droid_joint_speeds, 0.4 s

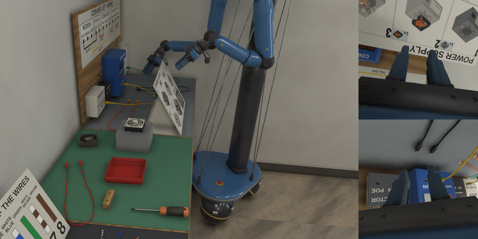R joints 36 -4 88 39 -62 -67, 486 -355 105, 64 22 -73, -33 94 -1, 34. L joints -15 -22 138 0 -71 0, 426 122 298, 68 -18 -71, 26 96 0, 34. Torso joints 838. Base. Camera 955 1628 805, -31 -83 -46, -95 31 6

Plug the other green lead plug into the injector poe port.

[-0.23, -0.16, 0.12, 0.10, -0.28, -0.41, 0.64, 0.00, 0.00, 0.00, 0.00, 0.00, 0.00, 0.64, 0.000, 0.000, 0.000, 0.000]
